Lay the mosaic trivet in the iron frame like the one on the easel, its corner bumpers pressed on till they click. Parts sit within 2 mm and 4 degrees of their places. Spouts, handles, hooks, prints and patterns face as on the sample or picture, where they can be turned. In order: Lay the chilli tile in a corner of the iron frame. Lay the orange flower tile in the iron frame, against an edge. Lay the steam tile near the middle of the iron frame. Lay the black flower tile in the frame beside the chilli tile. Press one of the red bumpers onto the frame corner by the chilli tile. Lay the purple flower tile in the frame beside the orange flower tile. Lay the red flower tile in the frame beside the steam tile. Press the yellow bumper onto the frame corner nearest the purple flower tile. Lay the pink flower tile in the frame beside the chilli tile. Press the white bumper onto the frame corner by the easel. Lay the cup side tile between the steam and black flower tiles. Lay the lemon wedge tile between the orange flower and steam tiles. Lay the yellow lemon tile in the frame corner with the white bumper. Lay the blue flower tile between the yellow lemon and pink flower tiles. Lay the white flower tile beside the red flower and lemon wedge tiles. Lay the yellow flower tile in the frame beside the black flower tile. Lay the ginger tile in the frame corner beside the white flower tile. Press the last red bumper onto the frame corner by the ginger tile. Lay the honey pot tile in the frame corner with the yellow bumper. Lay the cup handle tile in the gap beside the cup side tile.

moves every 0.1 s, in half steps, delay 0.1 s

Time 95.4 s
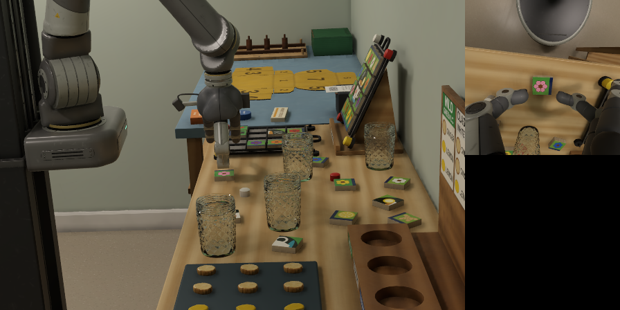C517 R489631661500600505499495600048t500463658i530625657m500535660r470622660e420492670

R501528502
R501532502
R501528502
R500520500
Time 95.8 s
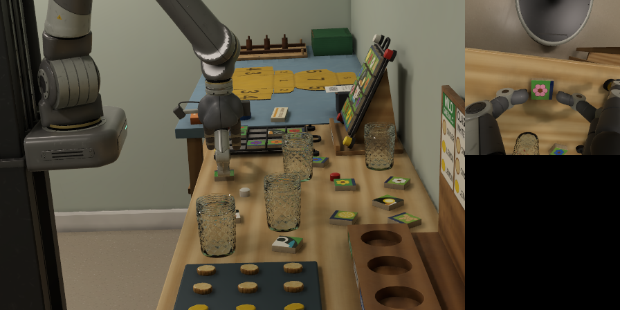C517 R489637662500600505499495600048t500463658i530625657m500535660r470622660e424494665

hold
hold
hold
Rt500505500m500495500r500503497
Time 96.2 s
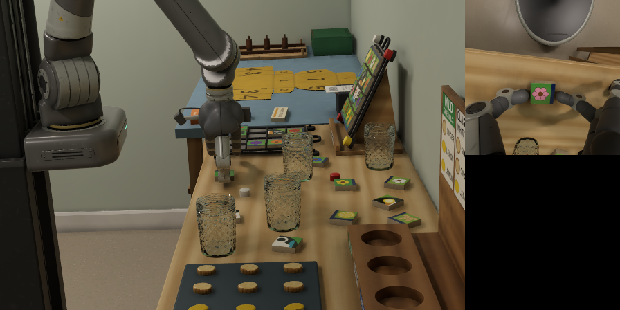C517 R489639662500600505499495600048t500463658i530625657m500535660r470622660e425495664

hold
Rm500495500
Rt500505500m500495500
Rt500506500m500495500
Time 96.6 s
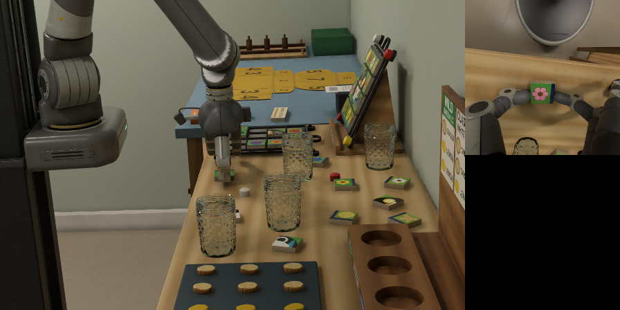C517 R489639662500600505499495600039t500467658i530625657m500530660r470621660e425495664

Rt500501499m500499499
Rt500503498i500498501m500495497r500502498
Ri500497503r500501499
Ri500495504m500495499r500500499
Ri500494505r500500499
Rr500501499
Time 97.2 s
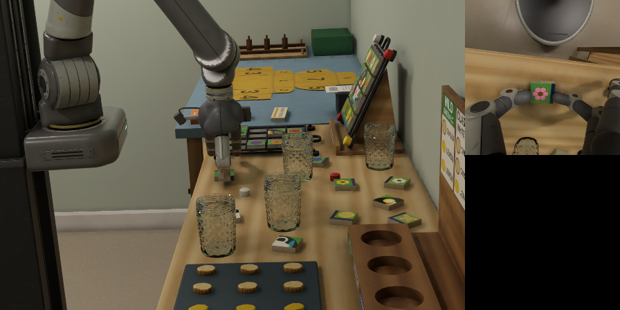C517 R489639662500600505499495600036t500469658i530620661m500528659r470617663e425495665

R500502500i500496503
hold
hold
R500494500
R501480502
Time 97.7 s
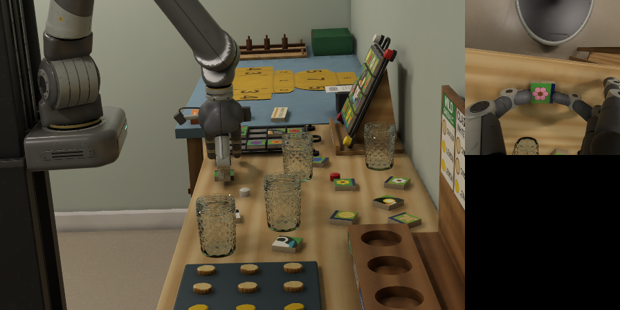C517 R489638662500600505499495600035t500469658i530616664m500528660r470615665e425494665

R505464515t500504499i500499501m500494498
R511452539i500498502r500503498
R517452564t500505498i500497502m500493497r500502498
R522464584501502502500t500506498m500492497r500501499
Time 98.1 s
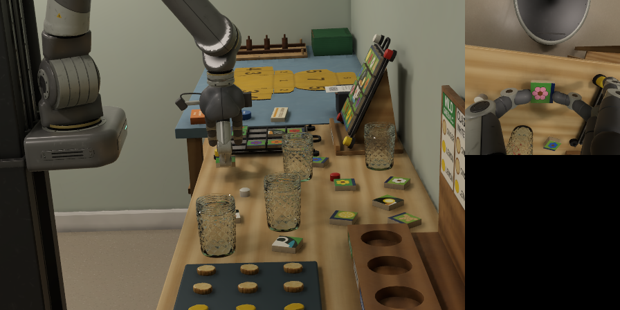C517 R491629670500600505499495600035t500469658i530614666m500528660r470617664e420492674

R524480594503504501500m500491497r500499501
R525490596t500507497i500496502m500490496r500495503
R526494598502502499500i500495503m500489496r500496503
R524498599502502499500t500508497i500495503m500488495r500497502
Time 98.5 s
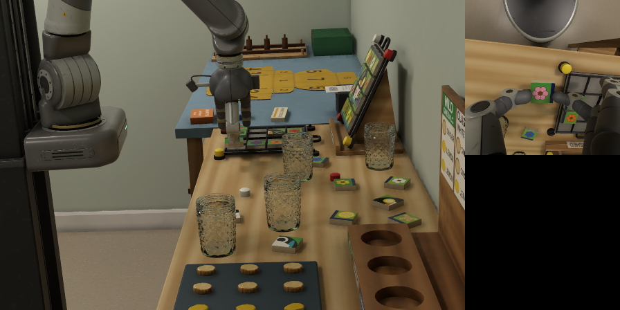C517 R496626691500600505502495600035t500469658i530609668m500528660r470613666e423492677

R524500599502502499500i500496503m500487495r500495503
R526500598
R526500598502502499500t500509496i500496502m500485494r500495503
R526500598t500510496i500496502r500494503e553518501
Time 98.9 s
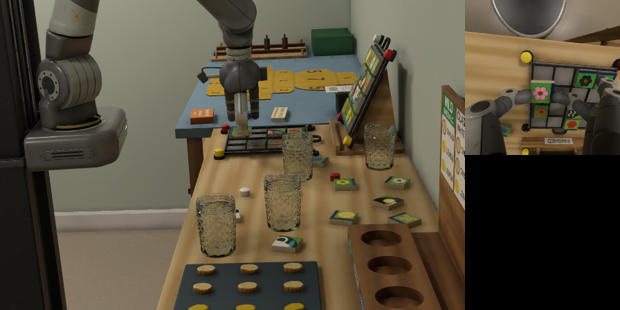C517 R502626713500600505503495600035t500469658i530605671m500528660r470608669e432494678

R526500598502502499500i500496502m500484493r500494504
R526500598t500511495i500497502m500483492r500493503
R525504596502502499500i500496502m500482492r500494503
R522512591502504499500
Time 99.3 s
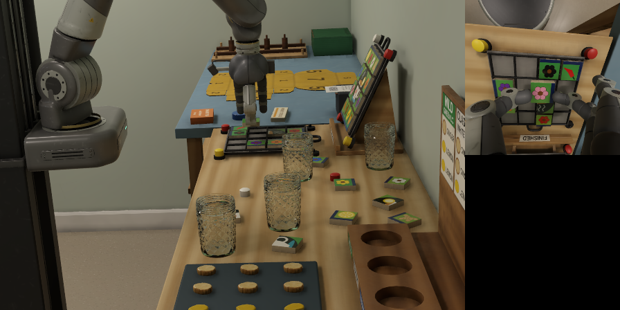C517 R508627734500600506505494600035t500469658i530600674m500528660r470600674e445499681

R518518571t500512494i500496502m500481491r500497502
R510524542
R504520518i500497501r500497501
hold
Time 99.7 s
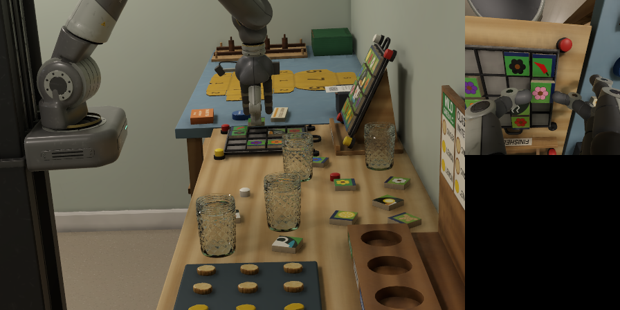C517 R510631745500600506506494600035t500469658i530596676m500528660r470596676e453504685

R502500499502500499500
hold
R499500498
hold
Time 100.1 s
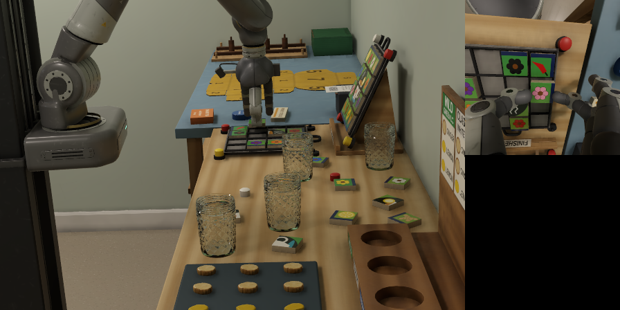C517 R510631745500600507506493600035t500469658i530595676m500528660r470595676e453504685

hold
hold
R502506499498500501500
R504512498496500500500
R502518499
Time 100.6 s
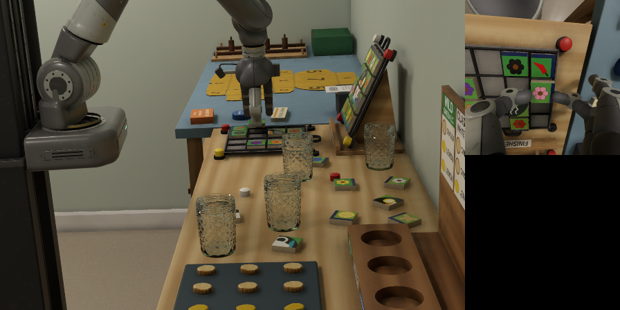C517 R510632745500600506506494600035t500469658i530595676m500528660r470595676e454504686

R500518500
hold
R500502500
hold
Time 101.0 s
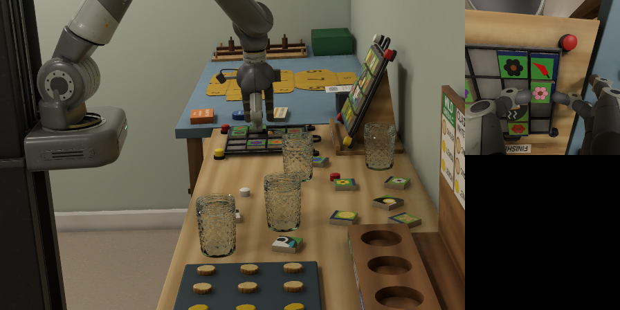C517 R511635745500600505506495600035t500469658i530595676m500528660r470595676e456505686

hold
R499500498t500509496i500499500m500485494
Rt500503499i500499500m500495498
R500500500t500499500i500501500m500501500
